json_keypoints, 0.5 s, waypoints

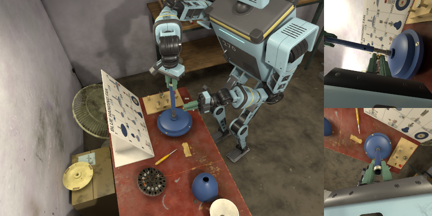R 561 51 1045, 1 0 -100, 31 -95 0, 21. L 501 69 880, 95 -31 0, 0 0 -100, 11. Camera 958 695 1733, -31 -60 -74, -83 54 -9
{"right": {"points": [560.6, 51.2, 1164.8, 554.9, 70.1, 1044.8, 567.5, 31.6, 1044.9]}, "left": {"points": [386.5, 105.7, 879.4, 500.7, 68.8, 864.3, 500.7, 68.8, 895.1]}}

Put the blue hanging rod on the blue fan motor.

{"right": {"points": [560.8, 50.4, 1121.4, 558.2, 59.6, 1001.3, 564.5, 40.6, 1001.4]}, "left": {"points": [386.1, 105.6, 879.5, 500.3, 68.7, 869.7, 500.3, 68.7, 890.1]}}
